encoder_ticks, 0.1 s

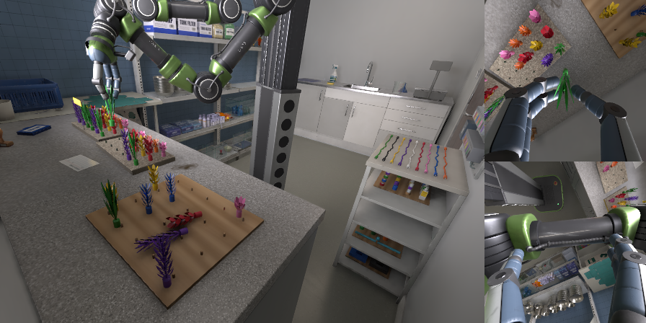R joints 0 79 129 0 111 0, 258 -223 1550, 0 0 -100, 100 0 0, 126, tips 0 -75 146, 12 74 147, -12 74 147. L joints -7 32 102 -42 -111 -128, 627 221 1177, 6 0 -100, 39 92 3, 16, tips 0 17 144, 12 -17 146, -12 -15 146. Torso joints 745. Base. Camera 558 1020 1324, -40 -80 -45, -91 41 6
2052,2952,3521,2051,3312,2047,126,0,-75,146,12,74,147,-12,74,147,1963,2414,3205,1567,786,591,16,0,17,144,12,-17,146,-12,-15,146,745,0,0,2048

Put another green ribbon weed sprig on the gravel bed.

2052,2952,3520,2051,3313,2047,126,0,-75,146,12,74,147,-12,74,147,1877,2404,3175,1542,781,691,2,0,13,144,12,-13,145,-12,-12,145,745,0,0,2048
